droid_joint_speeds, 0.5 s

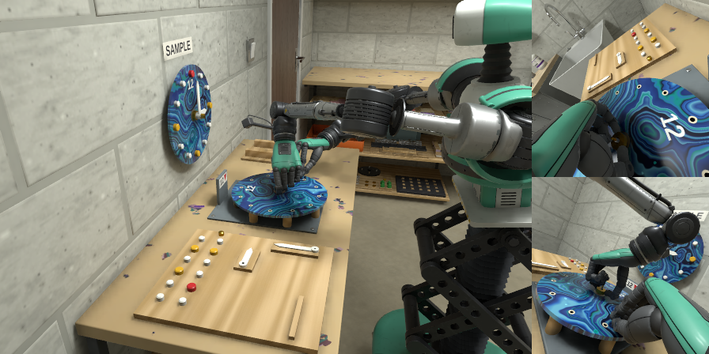R joints 71 53 -81 115 -149 12 -125, 513 14 58, 24 60 -76, 63 51 59, 0, tips 15 42 124, 22 49 125, 4 49 125, -12 50 122, -28 90 109. L joints 109 10 -112 66 93 -110 156, 551 117 43, 0 0 -100, 25 -97 0, 11, tips 17 -28 106, 18 -64 107, 6 -43 72, -10 -40 64, -21 -39 59. Torso joints 217. Base. Camera 349 1050 528, 23 -88 -42, -97 -25 0

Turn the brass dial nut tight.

[0.00, 0.00, 0.00, 0.00, 0.00, 0.00, 0.00, 1.00, 0.000, 0.000, 0.000, 0.000, 0.000, 0.000, 0.000, 0.000, 0.000, 0.000, 0.000, 0.000, 0.000, 0.000, 0.000, 0.33, 0.54, -0.21, 1.12, -0.75, 0.87, -1.24, 1.00, 0.000, -0.006, -0.001, 0.002, 0.007, -0.003, 0.000, 0.000, -0.009, 0.000, 0.000, -0.009, 0.002, -0.002, -0.007, 0.000, 0.000, 0.000, 0.000]
